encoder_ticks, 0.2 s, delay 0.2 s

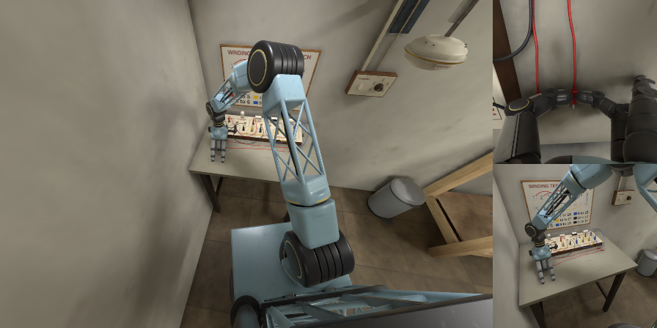R joints -8 49 19 91 -16 47 -133, 724 268 3, -8 2 -100, -97 24 9, 2, tips 0 -15 156, 30 109 169, 0 11 158, -30 107 170. Torso joints 445. Base. Camera 13 195 787, 58 -7 -81, -12 -99 0
1958,2603,2266,3083,1868,2585,529,2,0,-15,156,30,109,169,0,11,158,-30,107,170,445,0,0,2048

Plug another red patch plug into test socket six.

1930,2538,2276,3181,1869,2546,585,0,0,-4,150,30,107,171,0,-8,146,-30,97,175,445,0,0,2048
